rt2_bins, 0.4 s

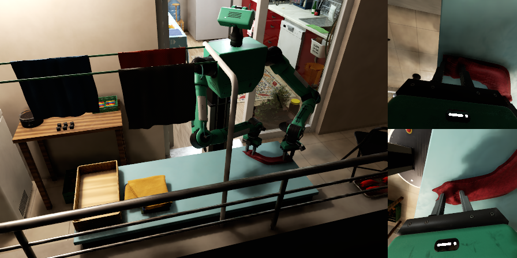R 312 17 818, -1 -1 -100, 91 40 -1, 36. L 456 198 818, -1 0 -100, -17 -98 0, 36. Base. Camera 1483 -902 2013, -75 33 -58, 40 91 1

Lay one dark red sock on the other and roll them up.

0 128 128 139 128 128 128 172 128 128 138 128 128 128 171 128 128 128
